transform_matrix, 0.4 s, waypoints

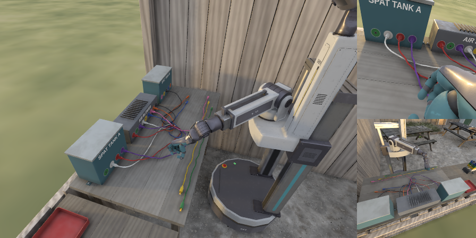R 558 379 95, 10 41 -91, 91 -40 -8, 11, tips 17 27 104, 17 69 105, 6 36 86, -8 32 78, -18 32 70. Base. Camera 410 1046 902, 15 -77 -62, -98 -21 2
matrix: 0.395 0.914 0.096 0.558 0.820 -0.398 0.411 0.379 0.414 -0.084 -0.907 0.095; gripper: 0.011; thumb: 0.017 0.027 0.104; index: 0.017 0.069 0.105; middle: 0.006 0.036 0.086; ring: -0.008 0.032 0.078; little: -0.018 0.032 0.070
base: 0.000 0.000 0.000

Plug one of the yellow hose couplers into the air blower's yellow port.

matrix: 0.066 0.997 -0.044 0.492 0.910 -0.042 0.412 0.465 0.409 -0.067 -0.910 0.056; gripper: 0.010; ring: -0.008 0.031 0.078; little: -0.018 0.033 0.071
